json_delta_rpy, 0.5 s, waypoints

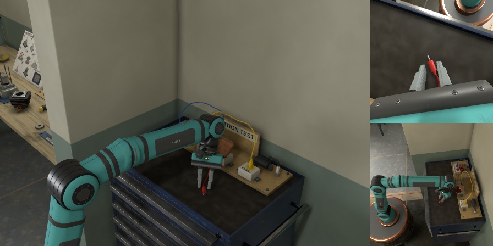R 700 -113 28, -33 -19 -93, -51 86 0, 26. Camera -224 -867 991, 63 59 -50, 69 -73 1

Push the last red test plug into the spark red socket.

{"arm": {"position": {"x": -0.2, "y": -0.5, "z": -14.8}, "rotation": {"roll": -0.1, "pitch": -0.4, "yaw": -0.6}}}
